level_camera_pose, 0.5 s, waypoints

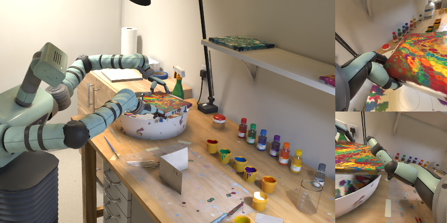R -36 667 1563, 3 84 54, 97 -16 19, 43, tips 99 28 39, 18 60 105, 3 106 101. L 0 662 1813, 5 89 -45, -99 0 -12, 45, tips 12 -11 104, 17 -68 105, 4 -68 105. Camera 799, 2 37 93, 100 -6 0
R491667641503584554597484519043t500500500i500500500m500500500 L500666703505589455401500488045t500500500i500500500m500500500

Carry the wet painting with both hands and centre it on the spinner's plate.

R483669658503584554597484520043i500501500m502500500 L490667722505589455401499489045t501500500i500502500
